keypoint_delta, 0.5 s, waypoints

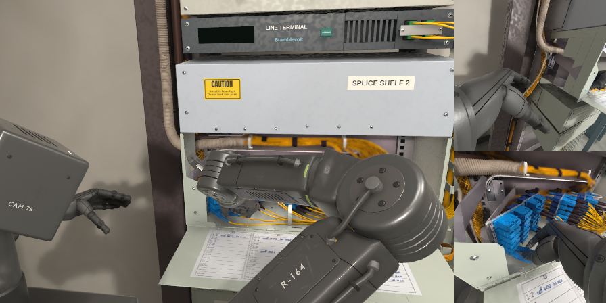R -8 375 747, -34 84 43, 78 -1 63, 0, tips 13 32 104, 14 49 105, 5 38 53, -9 36 47, -18 35 43. L -258 387 778, 88 46 -10, -25 29 -92, 81, tips 13 10 103, 18 -89 104, 3 -89 105, -11 -90 102, -24 -88 86. Camera 397, -1 30 95, 100 3 0

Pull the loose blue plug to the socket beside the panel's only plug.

R504493508497509476500509485t501517493i504480491m500500500r500499501l501499501 L499500500500499501500499501
